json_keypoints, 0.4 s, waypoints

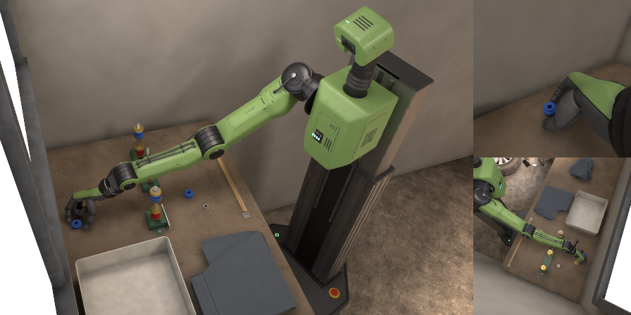R 750 -377 817, 53 28 -80, 47 -88 0, 29, tips 15 16 124, 15 77 126, 6 43 75, -10 40 66. Base. Camera 1037 522 2109, -50 -47 -73, -76 64 11
{"arm": {"points": [686.3, -411.1, 913.0, 738.6, -355.5, 817.2, 761.6, -398.5, 817.2], "thumb": [14.8, 16.5, 124.4], "index": [15.3, 77.1, 125.5], "middle": [6.3, 43.3, 74.6], "ring": [-9.8, 40.0, 66.4]}, "base": [0.0, 0.0, 0.000]}

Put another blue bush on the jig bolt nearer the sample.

{"arm": {"points": [686.2, -411.2, 913.0, 743.1, -364.0, 817.3, 756.9, -389.8, 817.3], "thumb": [14.9, 29.0, 124.4], "index": [15.3, 63.9, 125.6], "middle": [6.3, 43.3, 74.9], "ring": [-9.9, 40.0, 66.7]}, "base": [-0.2, 0.0, 0.000]}
